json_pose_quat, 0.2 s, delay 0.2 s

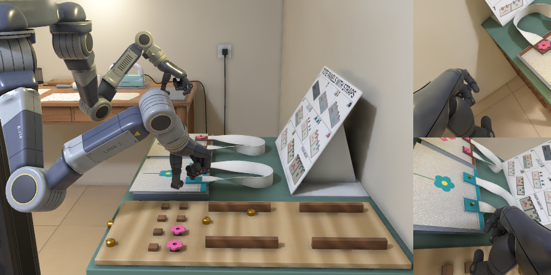R 473 -214 56, 1 1 -100, 48 87 1, 20, tips 17 22 107, 17 71 108, 6 43 74, -10 40 66, -21 39 60. L 374 439 127, 0 0 -100, -100 0 0, 30, tips 16 -16 107, 16 -78 108, 6 -44 74, -10 -40 66, -21 -39 60. Base. Camera 571 -1152 473, -5 95 -30, 100 5 -1
{"right": {"position": [0.473, -0.214, 0.056], "rotation": [0.002, 0.250, 0.968, 0.006], "gripper": 0.020, "thumb": [0.017, 0.022, 0.107], "index": [0.017, 0.071, 0.108], "middle": [0.006, 0.043, 0.074], "ring": [-0.010, 0.040, 0.066], "little": [-0.021, 0.039, 0.060]}, "left": {"position": [0.374, 0.439, 0.127], "rotation": [0.002, -0.706, 0.708, -0.002], "gripper": 0.030, "thumb": [0.016, -0.016, 0.107], "index": [0.016, -0.078, 0.108], "middle": [0.006, -0.044, 0.074], "ring": [-0.010, -0.040, 0.066], "little": [-0.021, -0.039, 0.060]}, "base": [0.000, 0.000, 0.000]}

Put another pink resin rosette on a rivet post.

{"right": {"position": [0.471, -0.316, 0.056], "rotation": [-0.001, 0.254, 0.967, 0.002], "thumb": [0.017, 0.023, 0.107], "index": [0.016, 0.072, 0.108], "ring": [-0.010, 0.041, 0.066], "little": [-0.021, 0.039, 0.059]}, "left": {"position": [0.374, 0.439, 0.128], "thumb": [0.016, -0.015, 0.107]}}
